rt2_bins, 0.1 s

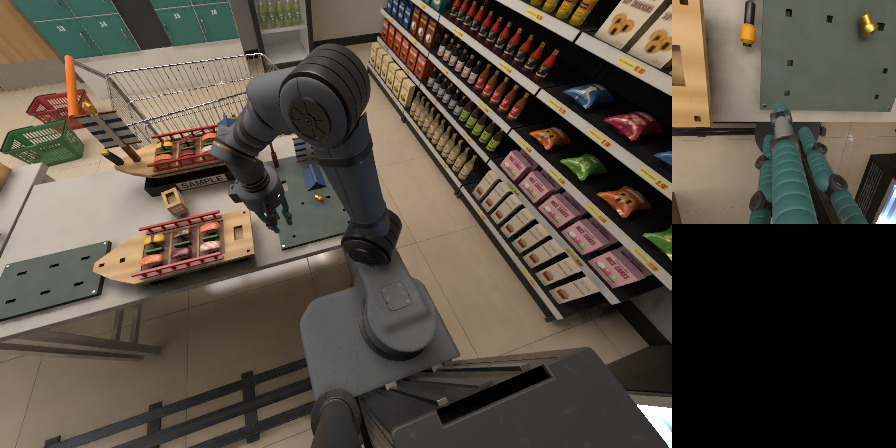R 417 191 125, 5 -9 -99, 73 -67 10, 35. Base. Camera 5 148 727, 50 -16 -85, -30 -95 0

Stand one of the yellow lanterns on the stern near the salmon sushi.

0 132 130 126 124 126 142 185 128 128 128
